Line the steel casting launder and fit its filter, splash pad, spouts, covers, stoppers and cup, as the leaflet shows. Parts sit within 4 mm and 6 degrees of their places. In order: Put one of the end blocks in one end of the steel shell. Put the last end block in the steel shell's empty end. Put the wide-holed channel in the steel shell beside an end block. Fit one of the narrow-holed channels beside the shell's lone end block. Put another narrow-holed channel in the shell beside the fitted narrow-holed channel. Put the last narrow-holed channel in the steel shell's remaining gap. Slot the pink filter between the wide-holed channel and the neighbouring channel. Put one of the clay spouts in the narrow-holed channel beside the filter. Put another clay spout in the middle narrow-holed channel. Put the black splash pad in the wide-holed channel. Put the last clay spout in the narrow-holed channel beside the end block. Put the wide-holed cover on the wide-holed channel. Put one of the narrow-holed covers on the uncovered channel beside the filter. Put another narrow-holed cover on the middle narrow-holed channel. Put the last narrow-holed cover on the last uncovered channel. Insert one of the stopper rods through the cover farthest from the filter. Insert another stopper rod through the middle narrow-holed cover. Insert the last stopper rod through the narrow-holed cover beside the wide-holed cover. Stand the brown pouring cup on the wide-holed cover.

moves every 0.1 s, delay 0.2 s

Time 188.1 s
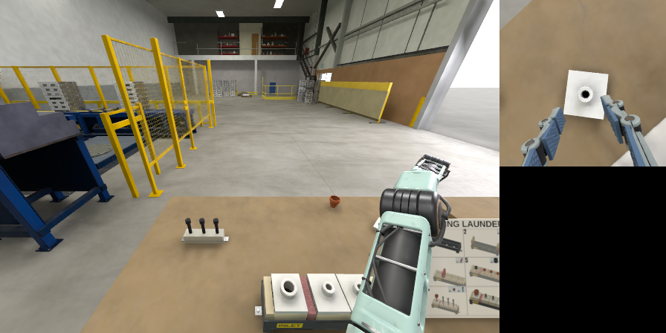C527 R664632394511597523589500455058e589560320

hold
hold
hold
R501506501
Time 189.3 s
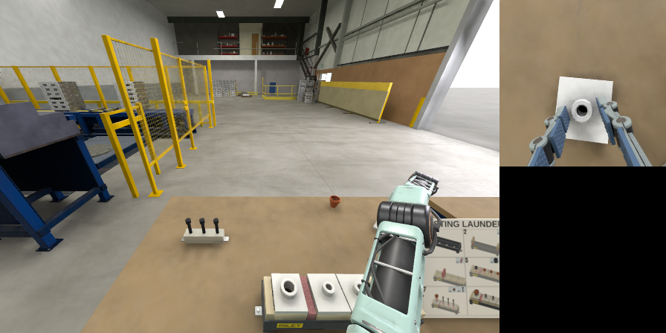C527 R667647396513596524588500453044e592569322

R500499501500500500475
hold
hold
hold
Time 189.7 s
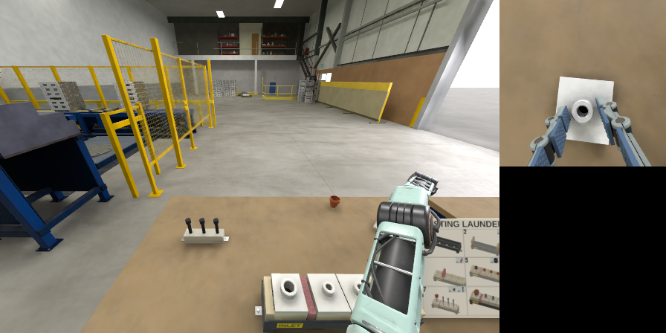C527 R667647397513596524588500453038e592570322

hold
hold
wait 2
R496489499
R490479499500499500500
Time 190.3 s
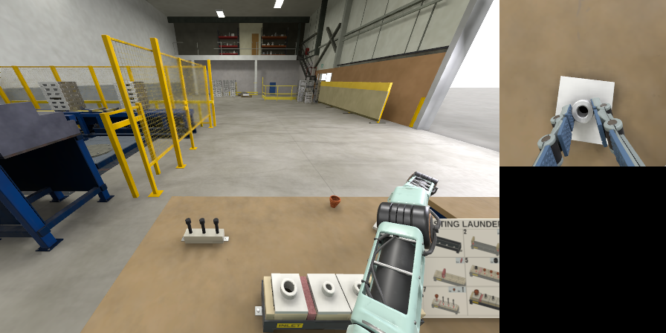C527 R667647397513596524588500453029e592570322

R475472499500496500500e476463503
R460476498500493500500
R450479497500491500500
R448484495499489500500
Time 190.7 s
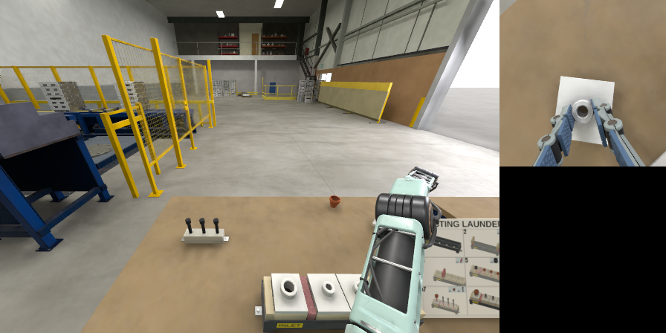C527 R664642397513596525589500454029e587561322

R449488492499489501500
R449489487499489501500
R453487479499488501500
R458486471499488501500
